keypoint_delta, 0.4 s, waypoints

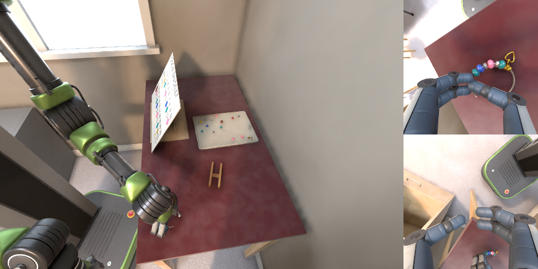R -251 642 13, 0 100 0, -68 0 73, 16, tips 0 -17 130, 12 16 130, -12 16 130. L -113 708 168, -11 95 -28, 34 30 89, 0, tips 0 4 128, 12 -5 131, -12 -5 131. Base. Camera 732, 2 77 64, 100 -2 0

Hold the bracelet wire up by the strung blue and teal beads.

R500500500497500503503500497t500500500i500500500m500500500 L520496548468464423471450430t500494496i500505497m500506496 B500500500
